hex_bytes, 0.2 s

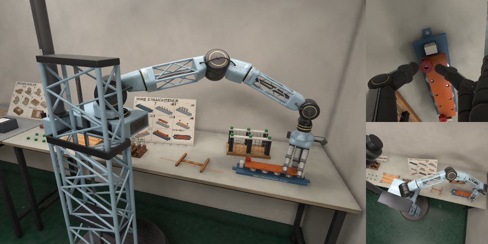R 569 570 945, 0 100 0, -57 0 -82, 33, tips 0 -29 176, 30 115 165, 0 27 177, -30 116 164. Base. Camera 653, 1 36 93, 100 -2 0

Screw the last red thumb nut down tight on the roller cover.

8027F37F57FE7FF3AEC788008008008008127EA80081180B80081F7EE800800800
